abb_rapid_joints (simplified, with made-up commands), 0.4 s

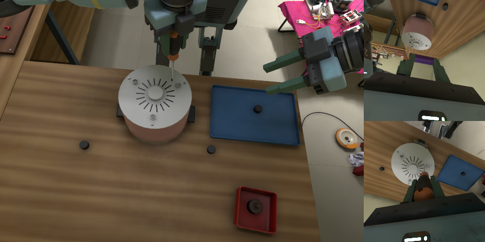R joints 122 21 -76 118 -73 101 -115, 346 -45 302, 0 0 -100, -57 82 0, 33. L joints 112 63 -73 117 123 -68 -37, 425 166 324, 1 -71 -71, 100 1 1, 46. Torso joints 443. Base. Camera 718 -32 730, -40 4 -92, -7 100 7
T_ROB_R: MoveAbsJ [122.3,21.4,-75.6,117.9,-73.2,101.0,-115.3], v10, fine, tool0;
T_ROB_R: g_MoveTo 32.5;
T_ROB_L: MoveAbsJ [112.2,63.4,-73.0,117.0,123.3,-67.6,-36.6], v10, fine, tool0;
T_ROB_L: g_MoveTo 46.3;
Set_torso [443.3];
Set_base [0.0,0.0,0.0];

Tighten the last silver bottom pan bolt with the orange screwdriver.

T_ROB_R: MoveAbsJ [121.7,18.4,-76.2,115.9,-74.3,100.7,-151.4], v50, fine, tool0;
T_ROB_R: g_MoveTo 0.0;
T_ROB_L: MoveAbsJ [111.9,63.4,-73.1,116.9,123.2,-67.5,-36.7], v10, fine, tool0;
Set_torso [444.4];
Set_base [0.0,-0.2,0.0];
